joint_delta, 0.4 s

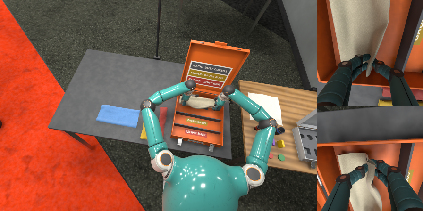R joints 118 53 -68 86 94 -97 -118, 573 -109 53, 0 0 -100, -100 3 0, 0, tips 0 -10 147, 12 6 148, -12 7 147. L joints 117 56 -68 88 -87 97 -122, 575 130 51, 2 0 -100, -100 1 -2, 0, tips 0 9 146, 12 -7 148, -12 -8 147. Torso joints 318. Base. Camera -45 277 1124, 46 3 -89, 15 -99 5

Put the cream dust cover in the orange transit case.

R483488502479538478490500t500534479i500474485m500476487 L483488499478540521490500t500468481i500526485m500525487 B500500500
